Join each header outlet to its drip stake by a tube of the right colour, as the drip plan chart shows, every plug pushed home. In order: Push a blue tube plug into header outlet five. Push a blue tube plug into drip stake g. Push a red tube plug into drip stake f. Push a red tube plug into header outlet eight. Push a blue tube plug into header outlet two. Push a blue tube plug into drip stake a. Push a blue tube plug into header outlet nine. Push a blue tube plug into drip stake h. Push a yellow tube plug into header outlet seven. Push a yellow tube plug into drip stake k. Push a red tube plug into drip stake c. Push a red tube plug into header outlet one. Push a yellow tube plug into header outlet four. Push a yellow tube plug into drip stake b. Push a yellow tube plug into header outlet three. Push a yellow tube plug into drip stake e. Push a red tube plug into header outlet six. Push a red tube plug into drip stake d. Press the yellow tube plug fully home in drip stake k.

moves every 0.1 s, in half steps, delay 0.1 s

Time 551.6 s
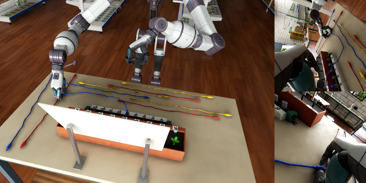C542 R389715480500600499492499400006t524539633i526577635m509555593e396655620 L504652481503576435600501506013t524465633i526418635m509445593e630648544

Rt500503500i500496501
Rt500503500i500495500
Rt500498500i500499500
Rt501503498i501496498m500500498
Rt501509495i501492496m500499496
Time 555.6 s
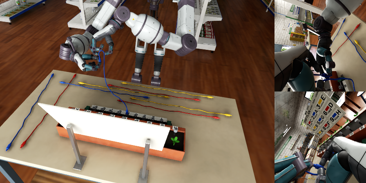C542 R455656490600501506506518402000t525544632i527570635m509556578e417676623 L454644491503576436600501506013t524465634i526418635m509445593e581647533

Lt499499499
L499500499
hold
R500500500
hold
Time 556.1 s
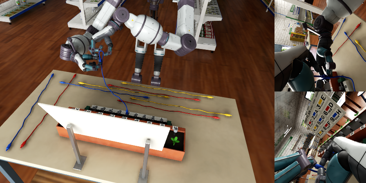C542 R455656490600500506505518402000t525544632i527570635m509556578e418677623 L453645490503576436600501506012t524465633i526418635m509445593e580647534

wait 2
Lt501499500
hold
Lt501500500
hold
Rt501510496i503488492
hold
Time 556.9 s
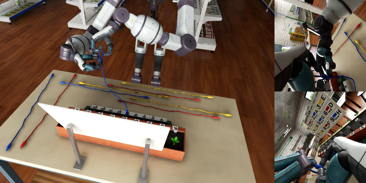C542 R455656490600500506505518402000t525544632i527570635m509556578e418677623 L453645490503576436600501506012t525465633i526418635m509445593e581647534

hold
L499506499499500501500
L497512494496500502500t499500501
L496522490494500503500
L495530487493502504500
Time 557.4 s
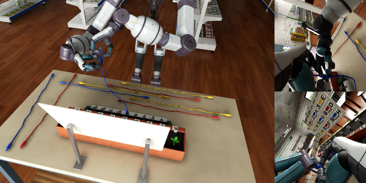C542 R455656490600500506505518402000t525544632i529570635m509556578e418677623 L453646490502575434600502506013t524465633i526418635m509445593e581648534

L495532487492502506500
L497524489493500504500
L497516494496500502500
Lt501500499
Lm499501501
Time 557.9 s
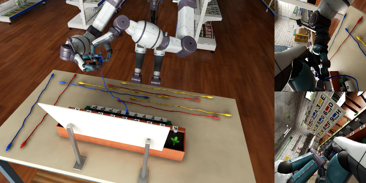C542 R455656490600500506505518402000t524545632i529570635m509556578e418677623 L451652487500572430600505505013t524465634i526418635m509446592e583651537

hold
Lm500500502
hold
hold
Rt503510496i501487492 Lm500499502
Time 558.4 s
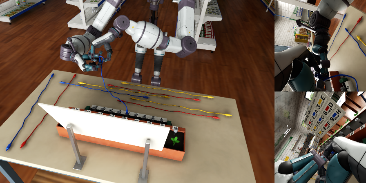C542 R455657490600500506505518402000t524545632i529570635m509556578e418677623 L451652487500572430600505505012t524465633i526418635m509446592e583652537

Lt500497500i501503500
Lt500495500i501505500m500500501
hold
Li500505500
Li500505500
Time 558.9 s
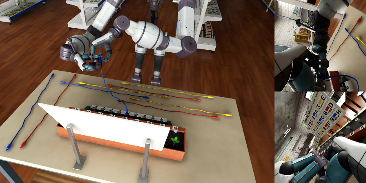C542 R455656490600500505505518402000t525544632i528570635m509556578e418677623 L452652487500572430600505505006t524461633i527423635m509446592e583652537

Li500505500
Lt500497500i501505500
Lt500496500i500499500
Lt500495500
Rt501513494i502488494 Lt500495499
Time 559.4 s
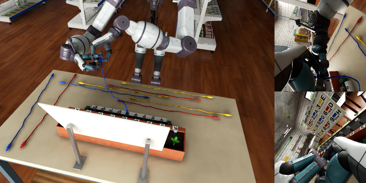C542 R455656490600500505505518402000t525544632i528570635m509556578e418677623 L451652487500572430600505505003t524460634i527427636m509446592e583652537

Lt500498499
Lt501495497i501506498m500500499
L499500499t501489494i502512494m500500496
Lt502484492i503515492
Li503513493m500500496
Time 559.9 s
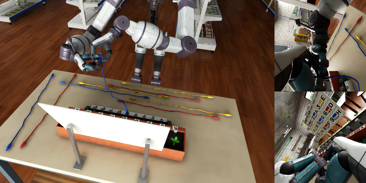C542 R455656490600500505505518402000t525544632i527570635m509556578e418677623 L452652487500572430600505505000t524458633i527429634m509446590e583652537

Lm500500496
Lm500500496
Lt501484493i501512494m500500496
Lm500500496
Lt501486493i501511494m500500498
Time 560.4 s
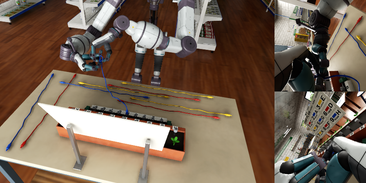C542 R455656490600500505505518402000t525544633i527570635m509556578e418677623 L452652487500572430600505505000t525457633i528429634m509446584e583652537

Lt500495497i500502498m500500504
Lt500504500i499493500m500500508
Lt499508501i498490501m500500509
Lt500508501i498489501
Lt499506500i498493501m500499504
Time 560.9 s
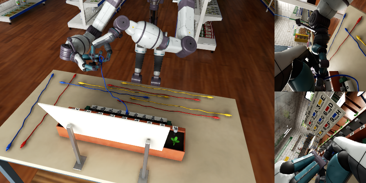C542 R455656490600500505505518402000t525545632i527570635m509556578e418677623 L451652487500572430600505505008t524463634i527422635m509446590e583652537

Lt500502499i499498500m500499503
Lt500499499i500501500m500499503
hold
hold
L500498500
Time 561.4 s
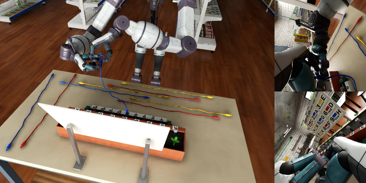C542 R455656490600500506505518402000t525545632i527570635m509556578e418677623 L451652487500572430600505505013t524465633i526418635m509445594e583652537

L501494501m499500500
L503488506504500498500
L504480510506500497500
L503474511507500496500m500500499
L504474510507498496500
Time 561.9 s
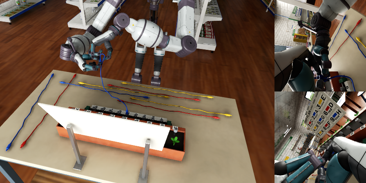C542 R455656490600500506505518402000t524545632i527570635m509556578e418677623 L452649488501573432600504505012t524465633i526419635m508445594e583650536

L504478510507498496500
L503486508
L502492504504500498500
hold
hold
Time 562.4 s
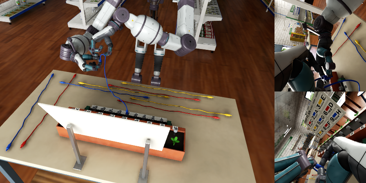C542 R455656490600500506505518402000t524545632i527570635m509556578e418677623 L453645491503576436600501506012t524465633i526419635m508445593e581647534

hold
hold
hold
hold
L500508494502500504500
